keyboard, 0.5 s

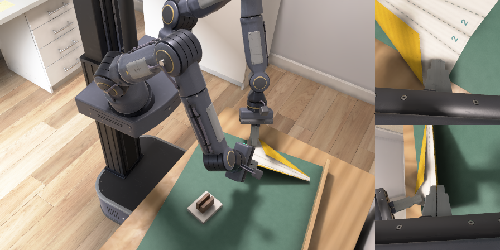R 225 960 717, 58 69 44, -30 68 -67, 0. L 251 1008 853, 1 90 -44, -100 0 -1, 0. Base. Camera 1039, 1 74 68, 100 -1 0

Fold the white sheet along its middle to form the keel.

R> d4 r6 w11 e3 j2 x1
